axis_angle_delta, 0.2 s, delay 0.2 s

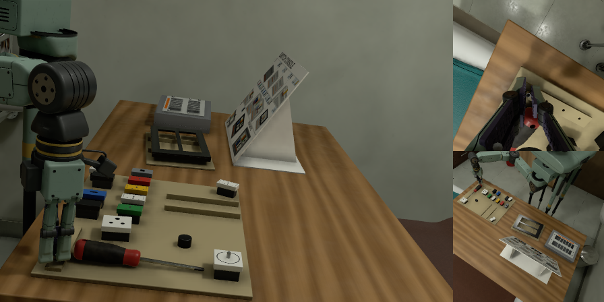R 545 -470 37, 0 -1 -100, -73 68 0, 7. Base. Camera 939 -1144 454, -21 93 -29, 96 26 14

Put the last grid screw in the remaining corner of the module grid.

position: 0.0 0.5 3.7; rotation: 0.03 0.01 1.00 1.0; gripper: 0.0
base: 0.0 0.0 0.0
